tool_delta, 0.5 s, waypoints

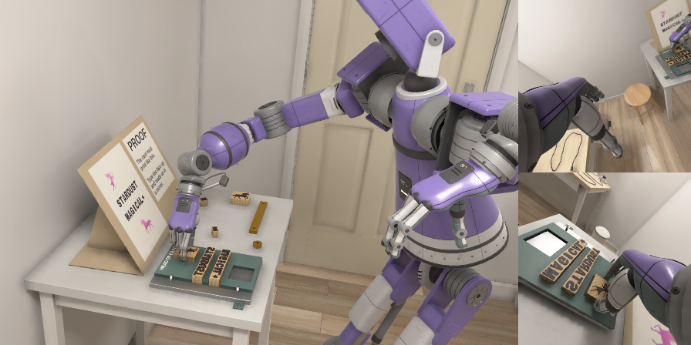R -128 710 1093, 0 100 0, -16 0 -99, 27, tips 15 17 125, 15 75 126, 6 44 63, -10 43 56. L 282 384 658, 0 100 0, 99 0 15, 96, tips 15 12 123, 21 -106 124, 4 -106 125, -13 -107 122. Base. Camera 747, 3 40 91, 100 -8 0

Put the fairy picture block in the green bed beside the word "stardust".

R500498488500500500509t500495500i500506500m500499503r500498503 L501500501i500500500m500500500 B500500500
